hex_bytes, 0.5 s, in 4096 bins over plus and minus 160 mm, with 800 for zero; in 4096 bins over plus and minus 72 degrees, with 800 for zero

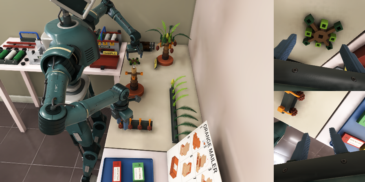R -68 812 677, 0 100 0, 66 0 -75, 43. L -17 911 1432, -5 96 26, -98 1 -20, 94. Base. Camera 1823, 0 66 75, 100 0 0

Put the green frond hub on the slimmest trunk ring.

8008008008008008009CB84981F976800800800254800800800
